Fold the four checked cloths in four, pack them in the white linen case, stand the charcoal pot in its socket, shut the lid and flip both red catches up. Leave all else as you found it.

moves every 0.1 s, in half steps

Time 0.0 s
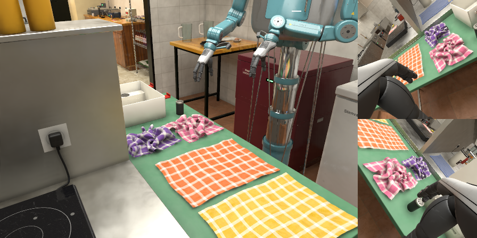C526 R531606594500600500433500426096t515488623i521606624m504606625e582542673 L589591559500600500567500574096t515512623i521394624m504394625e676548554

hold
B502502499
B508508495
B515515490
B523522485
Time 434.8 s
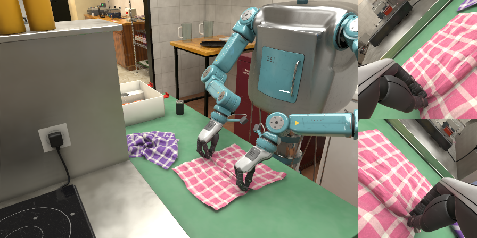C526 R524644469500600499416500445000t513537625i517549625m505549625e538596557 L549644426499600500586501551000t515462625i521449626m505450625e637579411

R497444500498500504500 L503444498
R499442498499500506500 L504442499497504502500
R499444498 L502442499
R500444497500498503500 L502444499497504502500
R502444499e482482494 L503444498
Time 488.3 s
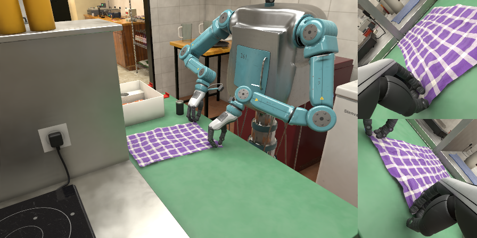C526 R517646551500600499434499425009t515535624i521559626m504558625e513588640 L537646495500600500591500542009t515465625i521441625m504441625e624610471

R510506520502490499500 L531506524499490498500
R510506520502490499500 L530506525502488499500t500502500i500499500
R509506518502492499500 L530506525502488499500
R509506518502492499500 L531506526499488498500
R511506517502490499500i499499499 L533506525499488498500
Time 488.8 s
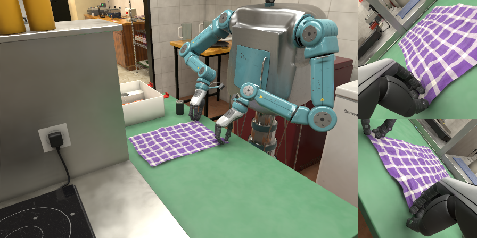C526 R520646555500600499440499420009t515535624i521559626m504558625e513585645 L544646501499600500586501551010t515466624i521440625m504441625e628612477

R510506515502492499500 L525506519
L513506510502496499500t500502501i500501500
hold
Ri500501501
hold
R500502500t501499501i501501501 L503502500
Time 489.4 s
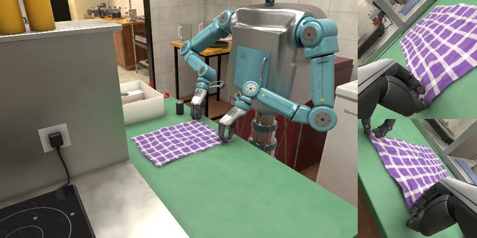C526 R521646557500600500443500418008t515535624i520557625m504558625e513584647 L547646504499600500584500555010t515465625i521441625m504441625e630613480

R497488500 L500490500499500498500
R495474497503502500500 L497474500499500498500
R492462493t500501500 L496462498t500500499
R495464494500502500500 L496464498t500499499
R496476495 L496478498
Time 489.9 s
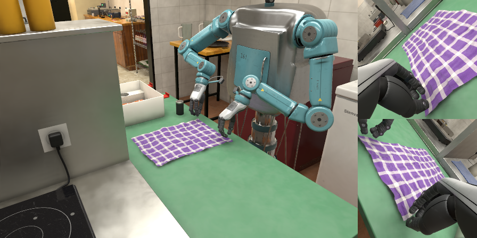C526 R519639556500600500442500419008t515535625i521558626m504558625e511582646 L547639504500600500584500554010t515466624i521441625m504441625e627613480

R499492498 L499492498499500498500
hold
L500500500
hold
R492496493500504500500t500495500i500505500m500505500 L491496495t500506500i500494500m500494500
R475490481500508500500t500489500i500511500m500511500 L474490487t500511500i500488500m500488500
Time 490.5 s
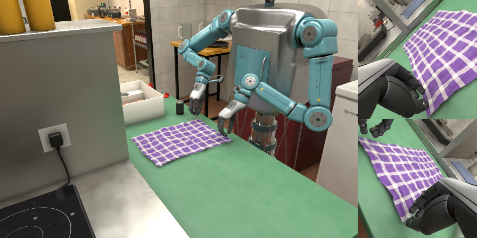C526 R519638555500600500441500419010t515534625i521559626m504560625e511582645 L546638503501600499584500554013t515467624i521440625m504439625e626613480

R462486471500512500500t500485500i500515500m500515500 L462486481t500515500i500484500m500485500e464498490
R457486468500514500500t500486500i500513500m500513500 L458486479501500502500m500489500e462496487
R458490469500514500500 L458488479501502502500t500507500
R458492469500514500500 L458492479
R458494469500514500500 L458494479
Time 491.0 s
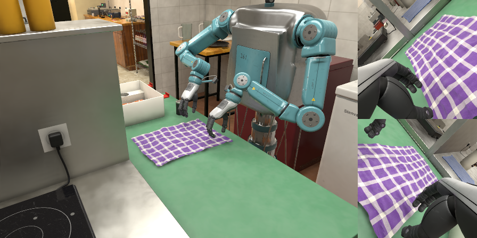C526 R508635547501600500432501427043t515518625i521576626m504576625e507584637 L536635498500600500584500554043t515482624i521424625m504424625e617613478

R458496469501514502500e486504466 L458496479
R458498469500514503500e486502466 L457498481
R456500471498514501500 L455500479501502502500
R454502468500514500500 L453502476
R450506466500514500500 L449504474
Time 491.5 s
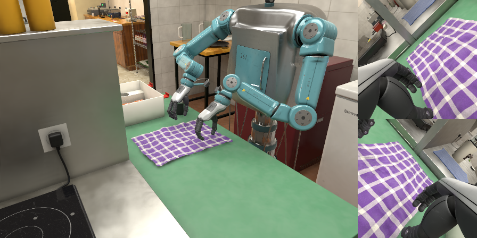C526 R497635539500600501423501437044t515517625i521576626m504576625e504586628 L524635492500600501585500553044t515483624i521424625m504424625e608611477

R449508464500514500500 L447508475
R451512467500514500500 L450512476500502500500
R461514473498512501500 L458516479
R471518479498512501500 L469518484
R483528488500510500500 L481528489
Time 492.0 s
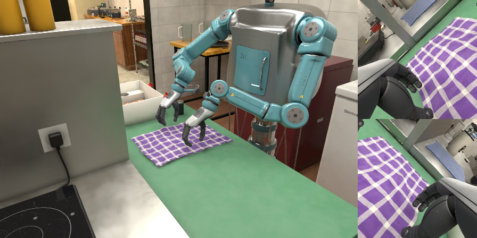C526 R485638531500600500416500446044t515517625i521576626m504576625e504588618 L512638486500600501585499552044t515483624i521424625m504424625e601608477

R491542495 L491540495
R496540498 L497540500
R498522501
L500506500
hold
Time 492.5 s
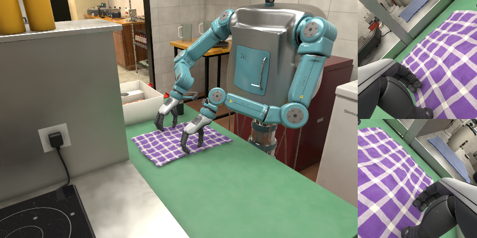C526 R484645531501600501414501448044t515517625i521576626m504576625e505591617 L511645486500600501585500552044t515483624i521424625m504424625e601609478

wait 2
R500502500 L500502500
R500504500 L500504500
R500506500 L500506500
R500506500 L500506500
R500506500 L501504502
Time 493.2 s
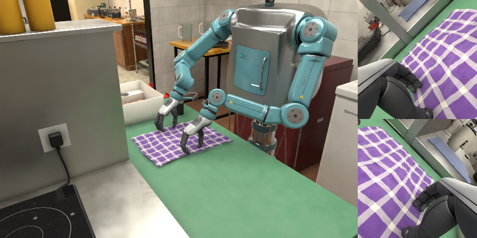C526 R484646531500600501414501448044t515517625i521576626m504576625e506591617 L511646486500600501585500552044t515483624i521424625m504424625e602609478

R500508500 L500504500
R500508500500500500500 L500506500
Ri499501500
Rt500501500m500501501 L500504500
Lm500499501
hold
Rt500505500i500497500m500497501 Lt500496500i500503500m500503500
Rt500506500i501495500m500495500 L500506500t500495500i500505500m500505500
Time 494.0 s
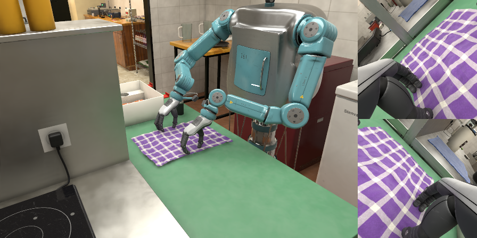C526 R484646531500600500414500448044t515517625i520576625m504575625e506591617 L511646486500600500585500552043t515482624i521425625m504424625e602609478

R501506502i501495500m500495500
Rt500505500i500495500m500495500 Lt500496500i500505500m500504500
Rt500505500i500495500m500495500 Lt500496500i500505500m500504500
Rt500505500i500495500m500495500 Lt500496500i500505500m500504500
Rt501506500i500494500m500495500 Lt500496500i500505500m500504500
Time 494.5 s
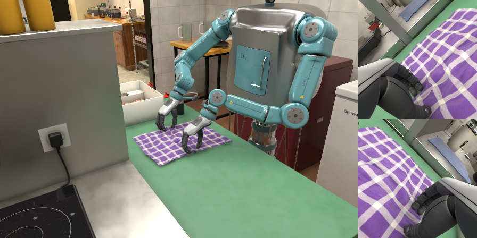C526 R484646531500600500415500448029t514523625i521567626m504567625e506591617 L511646486500600500585500552030t515477624i521432625m504432625e602609478

Rt501506500i500494500m500495500 Lt500496500i500505500m500504500
Rt501507500i500494500m500495500 Lt500496500i500505500m500504500
Rt500507500i500494500m500495500 Lt500495500i500505500m500504500
Rt500507499i500494499m500495500 Lt500495500i500505500m500504500
R500506500t500507499i500494499m500495500 Lt500495500i500505500m500504501
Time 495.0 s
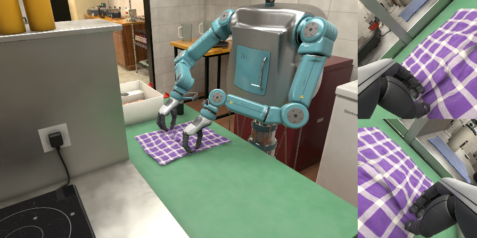C526 R484646531500600500415500448013t515531625i521558626m504559625e506591617 L511646486500600501585500552018t515472624i521439625m504438625e602609478

Rt500506500i500495500m500495500 Lt500495500i500505500m500504501
Rt500505500i500496500m500495500 Lt500495500i500505500m500505500
Rt500505500i500495500m500495500 Lt500495500i500506500m500505500
Rt501507499i500495499m500495500 Lt500495500i500506500m500505500
R498506501t501507499i500495499m500495500 Lt500494500i500506499m500505500
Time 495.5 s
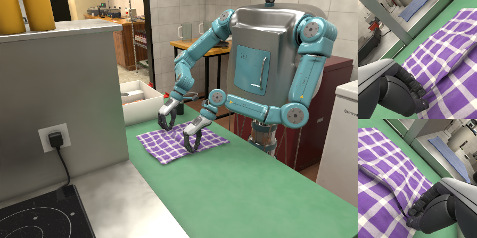C526 R484646531500600500415500448000t515537625i521551625m504552625e506591617 L511646486500600501585500552004t515465625i521447626m504445625e602609478

Rt500507500i500495499m500495500 Lt500494500i500506499m500505500
Rt500503499i500499500m500499500 Lt500497500m500505500
Rt501512496i499494498m500496498 Lt500498499i500505498m500506499
Rt502520492i498488495m501493496 Lt501490497i499506498m500503498
Rt502524491i498488495m501491496 Lt502481494i498510496m500504497
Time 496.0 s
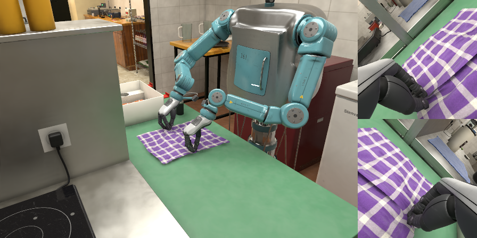C526 R484646530500600500415500448000t515540625i521547625m504549625e506591617 L511646486500600501585500552000t515465625i522451625m504450626e601609478

L502506499t503474491i498514494m501506496
hold
R501508502t504522491 Lt503475491i499516493
hold
L502506499
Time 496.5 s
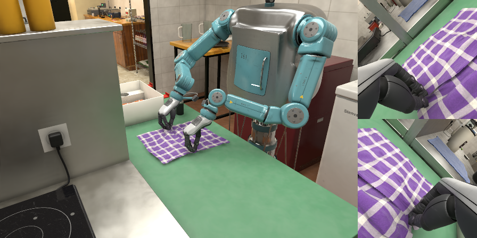C526 R484646530500600500415500448000t513540625i518548625m504549626e506591617 L511646486500600501585500552000t515463625i524450626m505450625e601609478

hold
Li494514494
hold
R501506502
hold
hold
R501508502
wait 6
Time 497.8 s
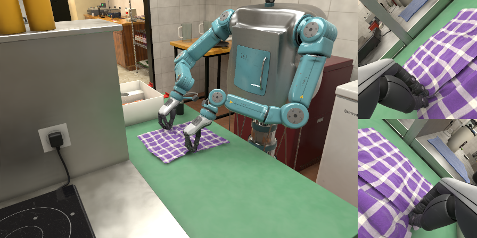C526 R484646530500600500415500448000t512541624i518548625m504549626e506591617 L511646486500600501585500552000t515463625i526451625m505450625e602609478

R500486500500498500500 L502486499498502501500
R502464499498498501500 L502464499497504502500
R500450497497498502500 L500450500497504502500t503476491
R502450499500496503500 L500448500498504501500
R500448497500496503500 L500448500498504501500
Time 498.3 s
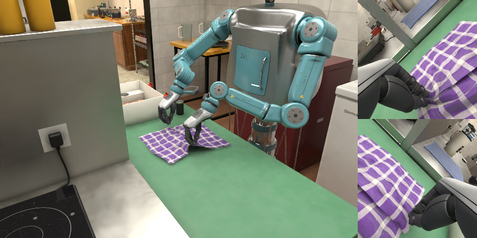C526 R484637530498600499416498446000t512541624i518548625m504547625e504589618 L511637486498600499587502550000t514461625i525453625m505450625e601608476

R501448494498498501500 L502448499497504502500
R503450495498498501500t503504499i502501500m500503500 L500450497
R503450495498498501500e485480497 L502450496500502503500
R503450495497496502500t503506498i502498499m500501499 L502450496500504503500
R505450493t502508498i501495498m500498499 L505450493
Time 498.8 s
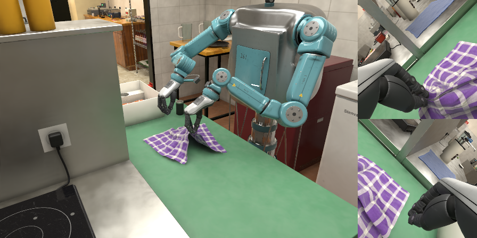C526 R485623529496600497417495444000t514542624i521551625m504550625e501584617 L511624485496600498588505547000t514461625i525453625m505449625e598606474

R505450493500498503500t501504499i500497499m500499499 L507450492498502501500
R504450492500498503500 L505450491498502501500
R505450491500498503500t501503499i500498500 L505450491498502501500e485484481
R506450488498498501500 L505450491500502503500
R507452487498498501500 L506452488500502503500
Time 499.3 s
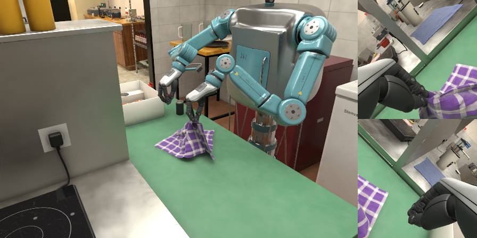C526 R486610526494600496418493443000t514542624i522551626m504550625e498581613 L513610483494600497589507545000t514461625i525453625m505449625e594603470

R507452487498498501500t501502499 L507452487498502501500
R506452485i499498499m500499500 L508452484498502501500
R506456482500498500500t501503499 L506454485
R504472489 L504472489
Rt501504499i500498499
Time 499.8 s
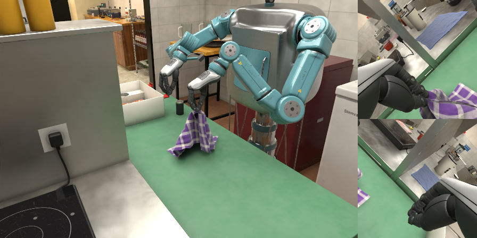C526 R488599523494600495419492441000t514542624i521551626m504550625e495577607 L514599479492600496589508544000t514461625i525453625m505449625e591599467

hold
hold
hold
hold
hold
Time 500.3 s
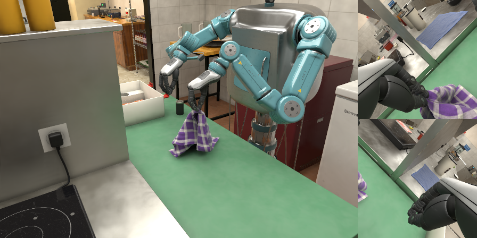C526 R488599523494600495419492441000t514542624i522551625m504550625e495577607 L514599479493600496589508544000t514461625i525453625m505449625e591599467

hold
hold
hold
hold
hold
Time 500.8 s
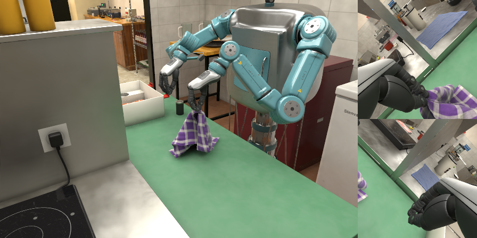C526 R488599523494600495419492441000t514542624i522551625m504550625e495577607 L514599479493600496589508544000t514461625i525453625m505449625e591599467

hold
hold
hold
hold
hold
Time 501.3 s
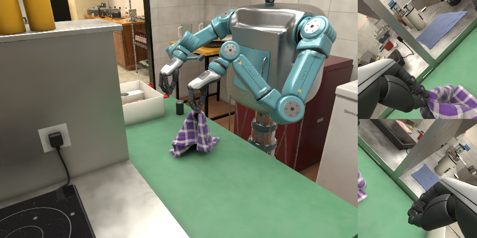C526 R488599523494600495419492441000t514542624i522551625m504550625e495577607 L514599479493600496589508544000t514461625i525453625m505449625e591599467

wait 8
Ri500498499
hold
hold
R512524503502488499500t501503499e501502514
R525550503505478496500t500495500i500505501m500506501e505510526
R532562505506474495500t500480501i500519502m500515501
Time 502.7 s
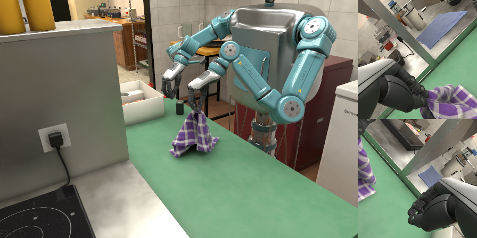C526 R491606523496600497426495433000t514540624i522554626m504553626e496578610 L514599479493600496589508544000t514461625i525453625m505449625e591599467

R534560504507472492500t500470500i500526501m499527501
R534560501505472493500t500474500i499522500m500525500
R533560500503474498500i499516499m501517499
R534560498502476499500
R538560496500476500500i500504499
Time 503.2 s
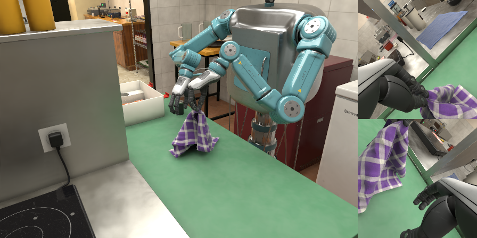C526 R501622524499600500443500418057t514511625i521583626m504582626e499583615 L514599479493600496589508544000t514461625i525453625m505449625e591599467

R538560493500476500500t501500500i500500499
R535554490500476500500t501501500
R522534493
R509512498499494498500
hold
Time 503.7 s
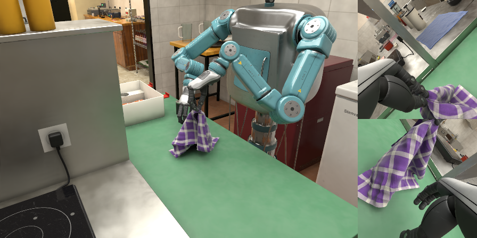C526 R507631522499600500455500410056t515511624i521582625m504582625e502587616 L514599479493600496589508544000t514461625i525453625m505449625e591599467

hold
hold
R488500479500506500500t500505500i500494500m500494500 L502500496500504500500
R476502460500510500500t500511500i500489500m500489500 L504502492500508500500
R473502450500510500500t500512500i500488500m500488500e496500450 L506504488500510500500
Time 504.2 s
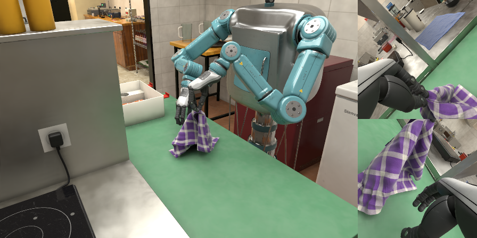C526 R503631517500600500451500413041t515518625i521574625m505574626e502588612 L515599478493600496591508541000t514461625i525453625m505449625e592599466

R477502452500510500500t500511500i500488500m500488500e496498450 L506506488500510500500
R481504454500510500500t500510500i500488500m500487500 L507508489501510502500
R484504454500510500500t500511500i500493500m500494500 L507508487500510500500
R486504453498510501500t500504500i500495500m500495500 L506510485500508500500
R487506454498510501500t500504500i500497500 L506512485500508500500
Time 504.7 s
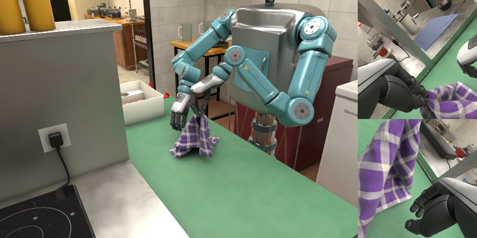C526 R499632504500600500444500417015t515531625i521561625m505561626e503588599 L517602475492600497594509533000t514461625i525453625m505449625e596600463

R491508456500510500500t500502499m500498499 L508512484500510500500
R495510455500510500500t501509497i499495498m500496498 L508512484500512500500
R498514453500510500500t500502500i500499500m500499500 L510516480500514500500
R502520450498510501500t500504499i500497499m500498500 L511520479500516500500
R503528459498508501500t500506498i500496498m500498499 L510518480500516500500
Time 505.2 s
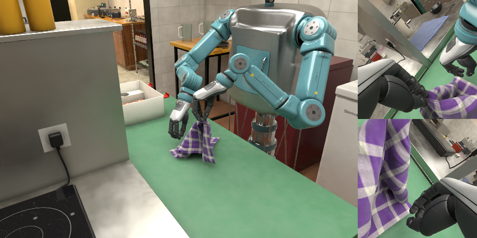C526 R498636492500600500436500423005t515537623i521557624m505558625e507589586 L519606470492600498597508521000t514461625i525453625m505449625e604600459

R503534472500508500500t500498501i500502501m500501501 L508516484500514500500
R502542486m500502501 L504510489501510502500
R501544494 L503506495
R502530499i500501500 L502502499500500500500
L500500500
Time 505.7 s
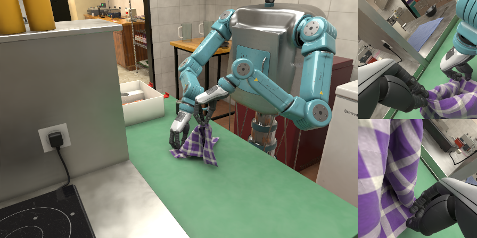C526 R499645489500600500434500425010t515535625i521559625m505559626e512592581 L520608468491600499598509515000t514461625i525453625m505449625e608600457

hold
hold
hold
R500502500
R500504500
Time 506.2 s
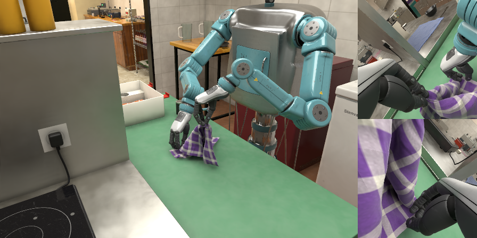C526 R499645489500600500434500425010t515534625i521559625m505559626e512592581 L520608468491600499598509516000t514461625i525453625m505449625e608600458

R500506500
hold
R500504500
R500506500
R500506500
R500508500
Rm499501500
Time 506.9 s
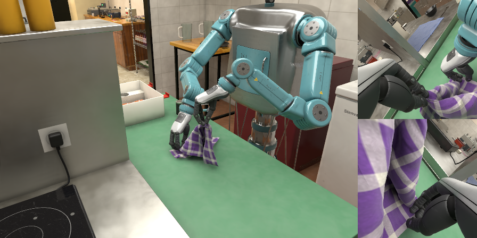C526 R499646489500600500434500425010t515534625i521559625m504559625e512592581 L520608468491600499598509516000t514461625i525453625m505449625e608600458

R498506501
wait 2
R486506498501502502500 L501508494500498500500
R473506495 L503516490
R468506495500504500500 L503520488500496500500
R468506495500506500500 L503518488500496500500
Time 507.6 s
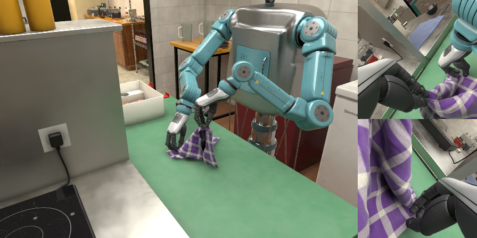C526 R495646488500600500433500426010t516534625i521559625m504559625e512591579 L520610466491600498598509517000t514461625i525453625m505449625e610600458

R466506496 L501520489500496500500
R465506494500504500500m501500500 L500520487500496500500
R465506494500504500500 L501520489500494500500
R468506495500504500500t499501499 L501522489
R468506495500504503500 L500522490500496500500
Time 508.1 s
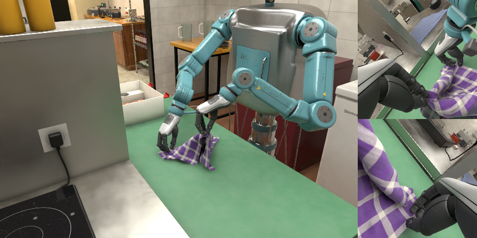C526 R486646486500600500431500428010t516534624i521559625m505559625e512589576 L521616463491600498597509521000t514461625i525453625m505449625e613602459

R467506493500506503500 L500522490500496500500
R467504493t499500500 L501522492500496500500
R467504493500504500500 L501522492500496500500
R467504493500504500500t500501500i500499500 L500522490500496500500
R467504493500506500500t501505499i500496499m500498500 L500524490500496500500
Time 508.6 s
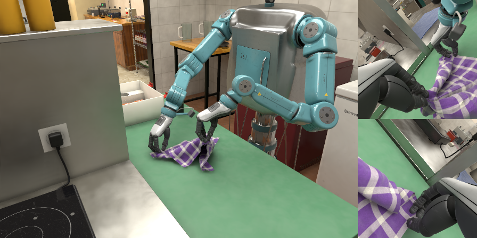C526 R478646484500600500428500431009t515535624i521558625m505559625e512586572 L521621461491600498596509525000t514461625i525453625m505449625e615603460

R468504492 L501526492500496500500
R469504494500504500500e499476476 L499526493500496500500
R469504494500504500500t500501500e498468471 L498526491500496500500
R469502494500506500500t500499501i500501501e502470470 L499524493500496500500
R481502495t500498501e504482479 L499514496
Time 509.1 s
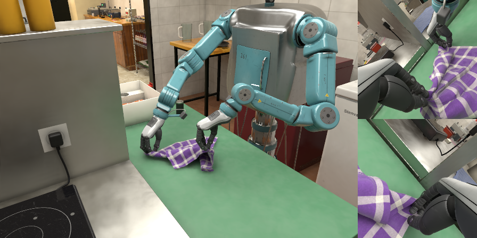C526 R470646482500600500425500434002t516539623i521555624m505556624e512579565 L521628459492600498595509528000t514461625i525453625m505449625e618604462

Re501494492 L500506497
hold
R498504501 L500500500
hold
R498500501t499499500
R498484501
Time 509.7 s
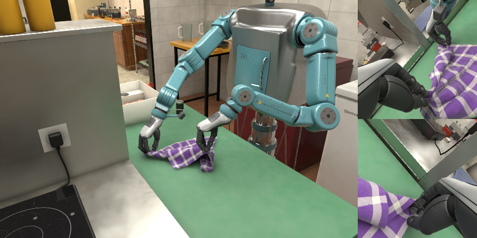C526 R469646482500600500425500434004t516537624i521555625m505557625e512578564 L521629458492600498595509529000t514461625i525453625m505449625e618604462

R500468503e475486517
R501458502t500497500i500504500m499503500e472480519
R501462504
R500476503
R500492500
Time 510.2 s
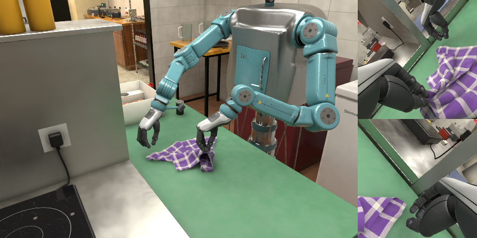C526 R469638482500600500425500434010t515534624i521559625m504560625e507575568 L521629458491600498595509529000t514461625i525453625m505449625e618604462

hold
hold
R503498500t500498500i500502500m500502500
R516490510500502500500t500492500i500507500m500507500
R530480522500506500500t500487500i500513500m500512500
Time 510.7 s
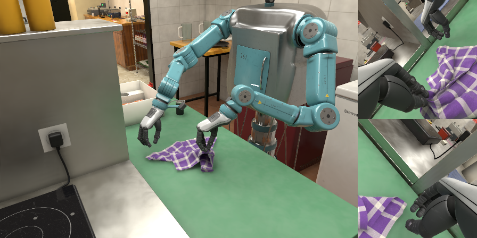C526 R471636484500600500424500435019t515530624i521564625m504564625e506575569 L521629458491600498595509529000t514461625i525453625m505449625e618604462

R539478527500506500500t500484500i500516500m500516500
R542480528500506500500t500487500i500513500m500513500
R542486528502506499500
R543492525502506499500
R543498522502508499500
